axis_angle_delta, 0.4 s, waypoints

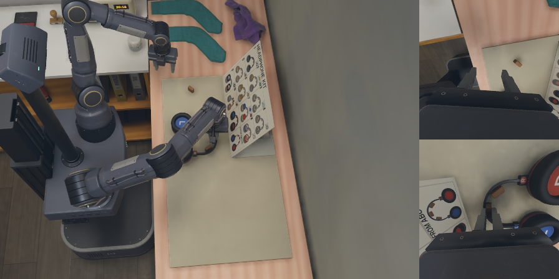R 540 44 54, 1 -1 -100, -100 5 -1, 12. L 360 332 143, 0 0 -100, 97 -26 0, 58. Base. Camera 441 -787 1706, 4 44 -90, 100 -8 1

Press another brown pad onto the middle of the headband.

right position: 0.0 0.0 -0.5; rotation: -0.04 0.29 -0.96 0.5; gripper: 0.7
left position: 0.0 0.0 0.0
base: 0.0 0.0 0.0
